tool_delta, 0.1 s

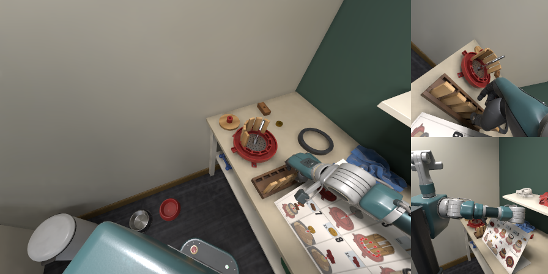R 326 554 248, 24 97 10, -38 0 93, 17, tips 15 25 125, 15 70 125, 6 43 74, -10 40 66, -21 39 60. Base. Camera 693, 0 80 60, 100 0 0

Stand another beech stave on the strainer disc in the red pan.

R505500517500500500492t500505500i500495500m500500500r500500500l500500500
